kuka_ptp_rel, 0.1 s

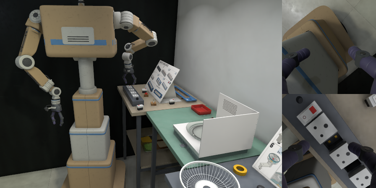R joints 58 43 -99 108 -64 -42 -95, 301 -290 964, 17 -7 -98, -44 -90 -1, 58, tips 0 -38 146, 0 37 147. L joints -30 19 -42 73 -1 -46 -77, -55 225 757, -18 -2 -98, 53 84 -11, 58, tips 0 38 146, 0 -37 147. Torso joints 754. Base. Camera -1364 -357 1454, 94 -2 -34, -1 -100 1

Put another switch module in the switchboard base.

R: PTP_REL {A1 -0.62, A2 0.84, A3 0.43, A4 1.40, A5 -1.49, A6 0.39, A7 5.04}
R: GRIP(57.8)
L: GRIP(58.8)
